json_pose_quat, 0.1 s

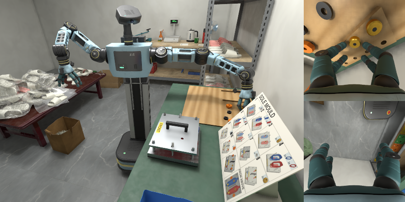R 302 -359 198, 0 0 -100, 0 100 0, 112, tips 19 -66 131, 19 66 131, -19 66 131, -19 -66 131. L 316 781 54, 21 15 -97, -58 81 0, 35, tips 19 26 131, 19 -26 131, -19 -26 131, -19 25 131. Base. Camera 1237 321 603, -87 -12 -48, -12 99 -3
{"right": {"position": [0.302, -0.359, 0.198], "rotation": [0.001, -0.001, -1.000, 0.000], "gripper": 0.112, "thumb": [0.019, -0.066, 0.131], "index": [0.019, 0.066, 0.131], "middle": [-0.019, 0.066, 0.131], "ring": [-0.019, -0.066, 0.131]}, "left": {"position": [0.316, 0.781, 0.054], "rotation": [0.123, -0.303, 0.944, 0.039], "gripper": 0.035, "thumb": [0.019, 0.026, 0.131], "index": [0.019, -0.026, 0.131], "middle": [-0.019, -0.026, 0.131], "ring": [-0.019, 0.025, 0.131]}, "base": [0.000, 0.000, 0.000]}

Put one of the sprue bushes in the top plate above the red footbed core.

{"left": {"position": [0.316, 0.782, 0.048], "rotation": [0.123, -0.303, 0.944, 0.040], "index": [0.019, -0.025, 0.131], "middle": [-0.019, -0.025, 0.131], "ring": [-0.019, 0.026, 0.132]}}
